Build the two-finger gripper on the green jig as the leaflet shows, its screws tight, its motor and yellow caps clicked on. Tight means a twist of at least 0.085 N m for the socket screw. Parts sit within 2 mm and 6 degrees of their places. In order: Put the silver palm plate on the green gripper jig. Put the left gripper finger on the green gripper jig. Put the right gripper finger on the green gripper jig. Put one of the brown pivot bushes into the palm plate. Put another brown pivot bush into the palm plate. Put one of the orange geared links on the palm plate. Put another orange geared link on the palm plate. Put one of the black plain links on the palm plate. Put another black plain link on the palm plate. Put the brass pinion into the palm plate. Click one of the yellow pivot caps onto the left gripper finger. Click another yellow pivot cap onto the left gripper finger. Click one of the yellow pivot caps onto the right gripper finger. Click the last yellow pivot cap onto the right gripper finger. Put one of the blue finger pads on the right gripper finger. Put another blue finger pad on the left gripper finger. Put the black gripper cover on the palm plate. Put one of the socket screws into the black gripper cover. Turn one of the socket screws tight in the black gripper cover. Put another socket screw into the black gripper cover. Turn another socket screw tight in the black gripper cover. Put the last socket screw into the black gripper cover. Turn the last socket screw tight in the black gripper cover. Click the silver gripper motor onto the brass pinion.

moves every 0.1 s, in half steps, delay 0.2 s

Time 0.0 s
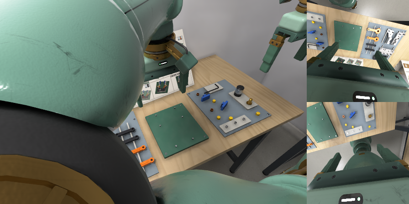C546 R581561340501600500594499535110e649517362 L498565320500600500406500465110e488509249

hold
B500502500
B499508501
R499500498 L499500498 B499517502
B498525503
B497532504
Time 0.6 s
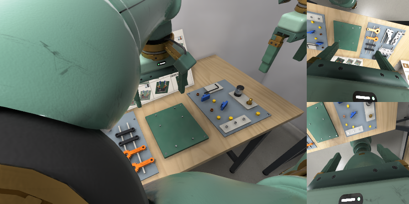C546 R580561339500600500593500535110e648517361 L497565320500600499406500465110e487509248

B497539505
B496543506
B496547506
B496549506
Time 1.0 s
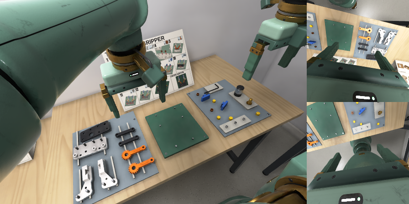C546 R565561332501600500593500537110e635517356 L482565312500600499407500464110e475509241

B496550506
B496549506
B496546506
B496542506
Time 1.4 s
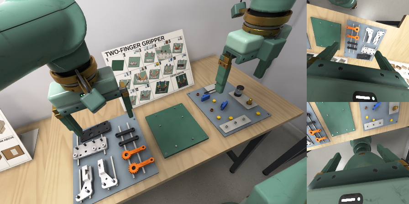C546 R544561322501600500592499538110e614517348 L462565300500600500407500462110e456509230

B497537505
B497530503
B498522503
B499514502
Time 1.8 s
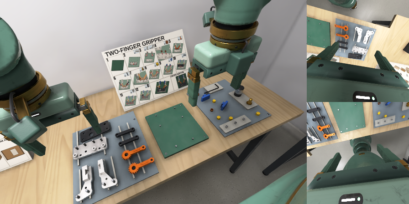C546 R527561314501600500592499540110e596517340 L446565290500600500408500461110e440509219

hold
hold
hold
hold
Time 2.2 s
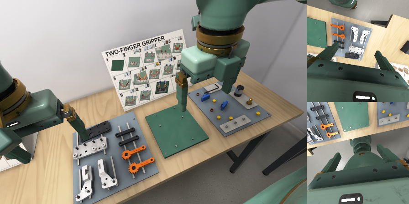C546 R523561311501600500592499540110e590517337 L441566288500600500408500460110e435509216

hold
hold
R501500497498500501500
R500500494496502502500
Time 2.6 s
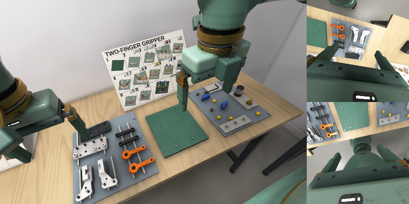C546 R523561311501600500592499540110e590517337 L441565288500600500408500460110e435509216

R496502491491506504500e506504504
R494502485485508506500e506504504
R494502479481510506500e509508507
R491502473475514508500e513512510
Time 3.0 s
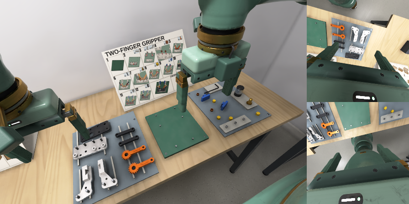C546 R523561310499600495593503538110e590518338 L441565288500600500408500460110e435509216

R489500468469518508500e515514511
R486496460463522509500e516516513
R483488457456528509500e521520515
R478478455450534510500e521522515
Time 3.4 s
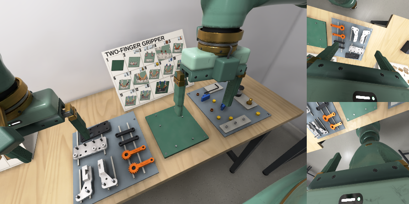C546 R520562304492597476596514525110e593520339 L441565288500600500408500460110e435509216

R472468453443538508500e525528518
R469456456438542506500e524526516
R463442463428548503500e530526516
R460428475420554500500e531534518
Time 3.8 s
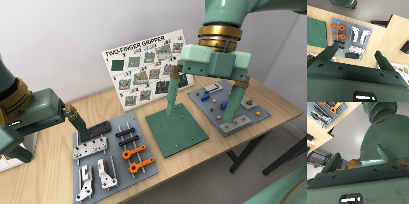C546 R515557294477581446597523493110e597524342 L441565288500600500408500460110e435509216

R455418495413558494500e533536517
R453410517407560490500e534534514
R450406542399562485500e536536514
R451412572392562479500e538540513
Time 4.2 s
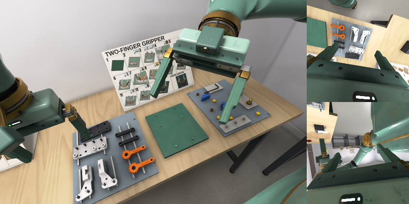C546 R506541291451543424584501446110e603530346 L441566288500600500408500460110e435509216

R456426604386562475500e536544514
R461446632383562472500e537546511
R470472655377562468500e542540507
R483504666374560467500
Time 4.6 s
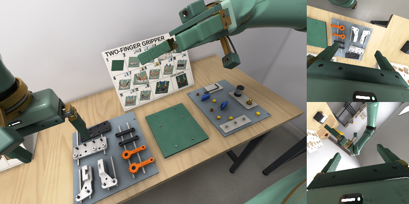C546 R496524308421497439549439438110e610537348 L441566288500600500408500460110e435509216

R497542674374560467500
R514578673372560466500
R532610660374560465500
R549638638375560464500e535534497
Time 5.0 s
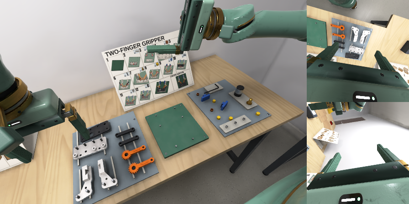C546 R493528343401487489513401504110e618545349 L441565288500600500408500460110e435509216

R563654613384560463500e533528495
R576658592394562461500
R588648574404564459500
R602636554412566458500
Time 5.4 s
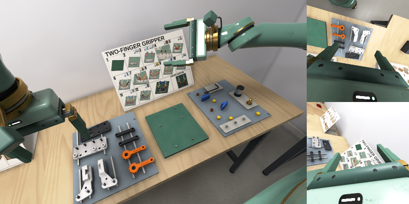C546 R504558371408524530509438578110e626551348 L442565288500600500408500460110e435509216

R612626532419568460500e516474491
R617608513429566462500e513470490
R617588500436562464500e510476492
R611570487443558465500
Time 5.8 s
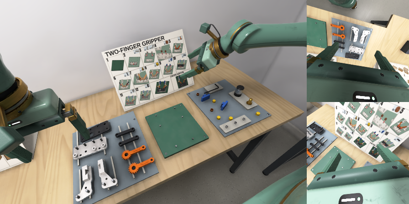C546 R525586380439569538541487590110e630549346 L441566288500600500408500460110e435509216

R606558479450552466500
R597544474457546468500
R586532472464542469500
R575520472470536473500
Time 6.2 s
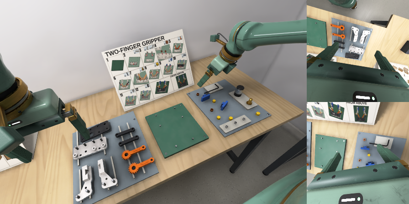C546 R549601378472593523573506568110e634545344 L441565288500600499408500460110e435509216

R563514474474530478500e505494496
R551508477479524480500e504500498
R540504482483518485500
R527502487489512489500
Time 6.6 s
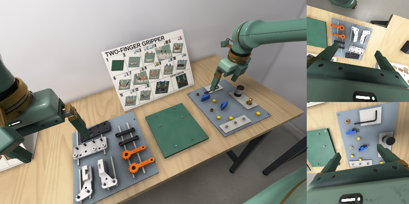C546 R564605372492599507588504547110e636543343 L441565288500600500408500460110e435509216

R516502491493508492500
R507500497
hold
hold
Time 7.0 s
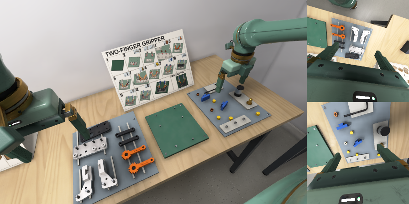C546 R569606370500600500592500539110e636542342 L441565288500600499408500460110e435509216

hold
R499498498
hold
R502496495 L500498500500504500500e494508502
R506490487 L498496505500508500460e485516506
R514498466 L491514515500520500460e476526516
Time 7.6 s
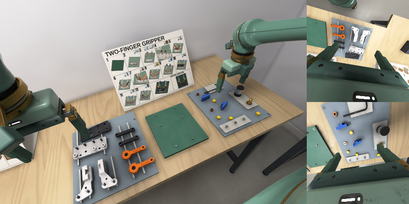C546 R569606370500600500592500539110e636542343 L441565288500600499408500461110e435509216

R522512443 L483542526500538500476e468536528
R528524435 L475570538501556502500e461550542
R528530435 L468588550501570502500
R520532453 L464596555501578502500
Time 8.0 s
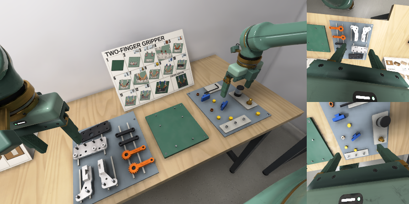C546 R572607361500600500592500539110e640542340 L439571292500600499402500481068e430514219

R510528477 L464600555501582502500
R503516492 L464600555503582501500
R501506497 L462602556503582501500
L462600556503580501500e485566558
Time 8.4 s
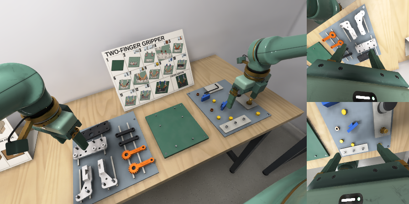C546 R576613353500600500592500539110e646545338 L432592304500600499407500537068e423526231

L465600557503580501500e490564556
L469592551503572501500e500544554
L473576541504560500500e508520546
L483554526504540500500
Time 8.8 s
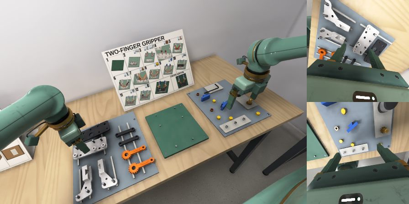C546 R576613353500600500592500539110e646546338 L424613316500600499443501582068e420539244

L491536515503520503500
L496518506
L500506500
hold
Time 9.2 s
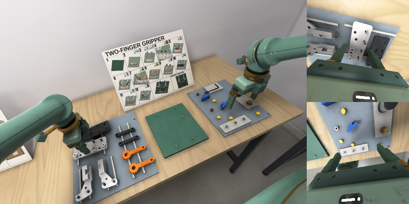C546 R576613353500600500592500539110e646546338 L421624321500600501465499594068e421543252

L500498500500500500500
L500498500
hold
hold
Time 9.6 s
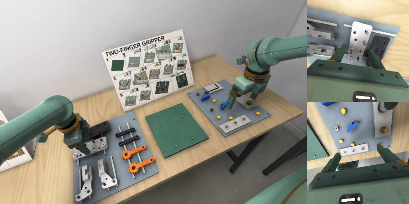C546 R576613353500600500592500539110e646546338 L421625321500600501465499594068e421544252

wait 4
L499498498
hold
hold
L500518500501502497500e502500504
L499534498500502496500e503506512
L497538499e503508514
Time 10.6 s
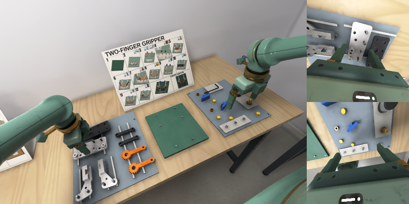C546 R576613353500600500592500539110e646546338 L421625321500600501466499594068e421543252

L500530500e502510510
L502516499500500500500e499512503
Le498508501
hold
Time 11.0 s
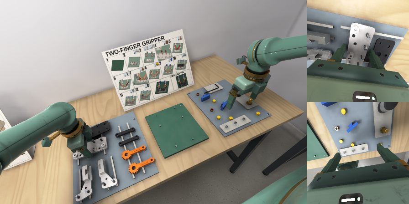C546 R576613353500600500592500539110e646546338 L421632321502600501466500594068e422545255

hold
hold
L499500498500500500460
L499500498500500500460
L500500500500500500460
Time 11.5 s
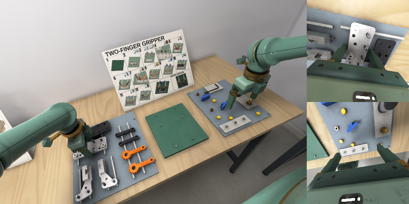C546 R576613353500600500592500539110e646546338 L420632321502600501466500594068e422546255

L502498499500500500490
L502498499500500500490
L500490500500500500490
L500480500
L502478499
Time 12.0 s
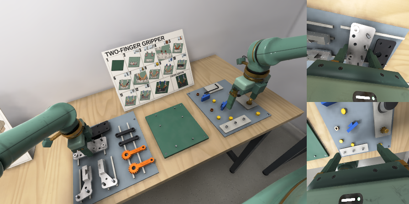C546 R576613353500600500592500539110e646546338 L420632321502600501466500594057e421546255

L502480499
L501488497
hold
hold
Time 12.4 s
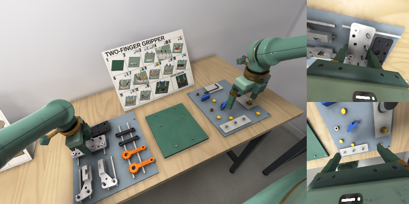C546 R576613353500600500592500539110e646546338 L421629321502600501466500594057e422544254

hold
L509490501
L520482501
L546486503
L576494506500498500500
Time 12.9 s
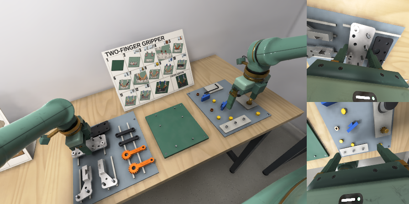C546 R576613353500600500592500539110e646546338 L422628321502600501466500594057e422544254

L601496509
L613496508
L615496507
L618498508499498498500
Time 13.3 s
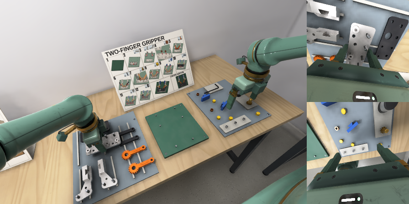C546 R576613353500600500592500539110e646546338 L439626322501600501465500594057e424539257

L618498508e531498550
L618498508e517526543
R499500498 L617498507500500500500e505566539
L586498504500498500500e499574529
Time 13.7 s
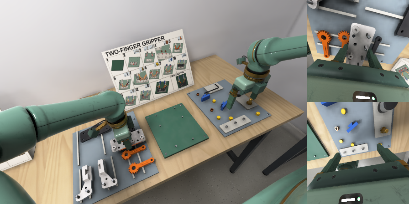C546 R576613353500600500592500539110e646546338 L464626324501600500464500593057e431535267

L536498503502498499500
hold
L499498498
hold
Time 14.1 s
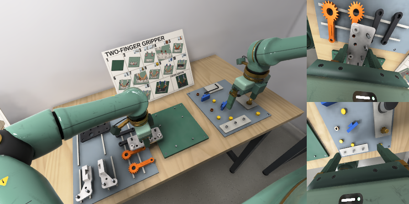C546 R576613353500600500592500539110e646546338 L478626325501600501463500593057e432546273

L500494500
L499480498
L498460496
L498432496
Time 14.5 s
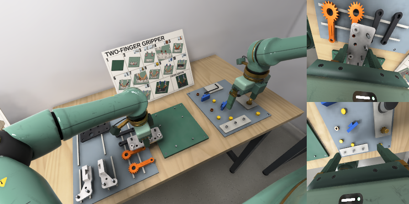C546 R576613353500600500592500539110e646546338 L478626325501600501463500593057e432546273

L500412496498500501500e504452483
L500408496e507452484
L498418496e507458486
L499442498498498501500
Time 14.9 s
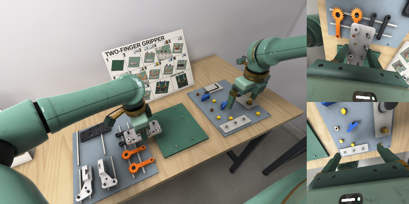C546 R576613353500600500592500539110e646545338 L478611324501600500463500593057e432538270

L500462500
L499482498
hold
hold
